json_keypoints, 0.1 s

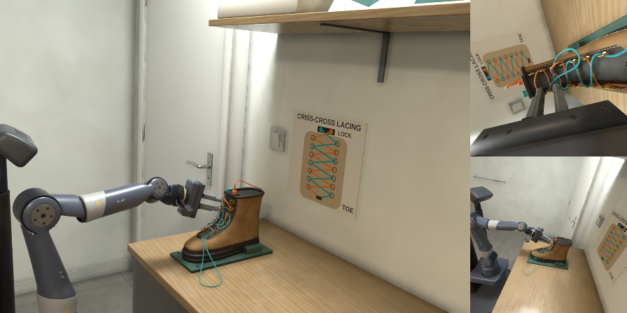R 553 5 176, 95 -11 -30, -30 1 -95, 20. Base. Camera -205 -1167 642, 56 80 -21, 83 -56 6
{"arm": {"points": [439.5, 17.8, 211.2, 559.2, 4.5, 194.6, 547.4, 4.9, 156.6]}, "base": [0.0, 0.0, 0.000]}

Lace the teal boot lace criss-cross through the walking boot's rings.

{"arm": {"points": [429.6, 19.2, 213.9, 549.4, 5.9, 197.5, 537.6, 6.3, 159.5]}}
